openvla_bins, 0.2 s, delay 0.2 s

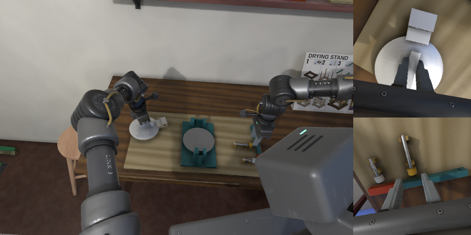R 338 93 926, -4 67 74, 6 -73 68, 36. L -135 31 995, 19 60 78, 33 71 -63, 15. Base. Camera 806, 4 -67 -74

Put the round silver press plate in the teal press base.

128 128 128 128 128 128 84 150 125 116 129 109 108 0 128 128 128
